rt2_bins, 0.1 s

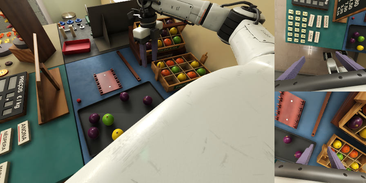R 455 -428 118, -15 -1 -99, 2 -100 0, 58. L 364 249 279, 0 0 -100, 0 -100 0, 128. Base. Head -42 52. Camera 126 -50 516, 46 -41 -79, -67 -74 0

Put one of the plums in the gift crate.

0 126 146 126 128 130 136 139 128 128 128 128 128 128 0 128 128 128 128 128
